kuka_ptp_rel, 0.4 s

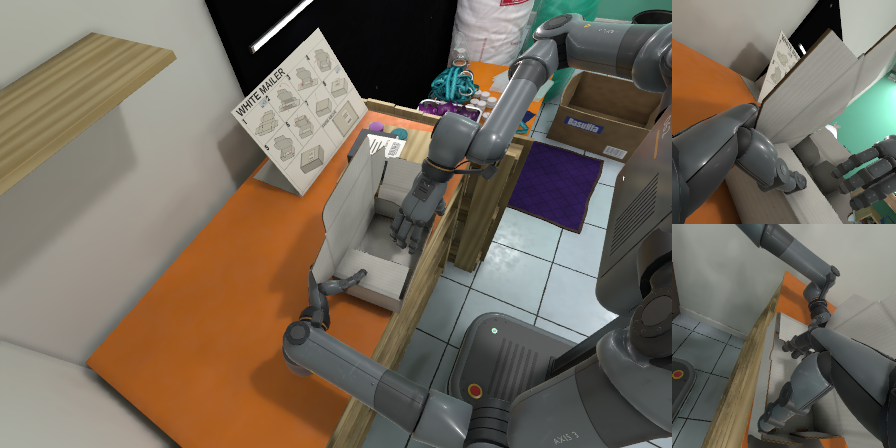R joints 53 54 -70 130 59 -57 15, 416 16 967, -2 -8 -100, 29 95 -8, 96, tips 17 -12 122, 29 105 124, 6 106 125, -18 106 121. L joints 15 29 -3 78 111 -76 -1, 540 154 942, -39 -90 -16, -92 40 0, 67, tips 20 -6 124, 28 -95 126, 6 -83 125, -16 -85 121. Torso joints 722. Camera 290 452 1641, 38 -44 -81, -86 -48 -14

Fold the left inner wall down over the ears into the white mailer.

R: PTP_REL {A1 7.34, A2 -12.88, A3 0.13, A4 -12.73, A5 10.91, A6 0.50, A7 -13.78}
R: GRIP(64.2)
R: SET_thumb({thumb_x 0.2, thumb_y 16.2, thumb_z 0.8})
R: SET_index({index_x -2.0, index_y -17.8, index_z 0.4})
R: SET_middle({middle_x 0.0, middle_y -16.7, middle_z 0.0})
R: SET_ring({ring_x 1.8, ring_y -15.8, ring_z 0.1})
L: PTP_REL {A1 -0.09, A2 0.01, A3 -0.03, A4 0.23, A5 -0.04, A6 0.09, A7 0.10}
L: GRIP(51.3)
L: SET_index({index_x -0.1, index_y 1.6, index_z 0.0})
